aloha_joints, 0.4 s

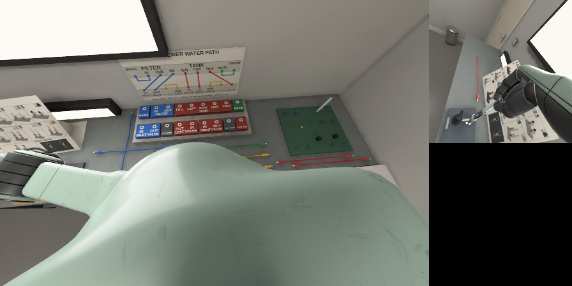R joints -60 73 41 -9 -76 13, 525 735 1197, 2 3 -100, 70 72 4, 1, tips 20 46 148, 30 65 149, 8 67 149, -14 51 68. Torso joints 684. Base. Camera 86 -20 1641, 38 -14 -91, -34 -94 0
[-1.039, 1.274, 0.716, -0.151, -1.323, 0.227, 0.01, 0.020, 0.046, 0.148, 0.030, 0.065, 0.149, 0.008, 0.067, 0.149, -0.014, 0.051, 0.068, 0.684, 0.000, 0.000, 0.000]

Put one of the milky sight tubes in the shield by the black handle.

[-1.039, 1.212, 0.722, -0.153, -1.265, 0.236, 0.00, 0.019, 0.055, 0.145, 0.029, 0.060, 0.148, 0.007, 0.062, 0.147, -0.014, 0.051, 0.068, 0.684, 0.000, 0.000, 0.000]
